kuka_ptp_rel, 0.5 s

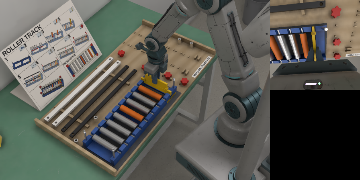R joints 5 24 10 126 -9 30 1, 453 27 910, 0 0 -100, 20 -98 0, 7. Torso joints 538. Base. Camera -303 790 2088, 50 -42 -76, -68 -73 -4

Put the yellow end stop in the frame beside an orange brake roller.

PTP_REL {A1 -0.39, A2 0.86, A3 -0.36, A4 0.02, A5 -0.25, A6 -0.91, A7 0.53}
GRIP(0.0)
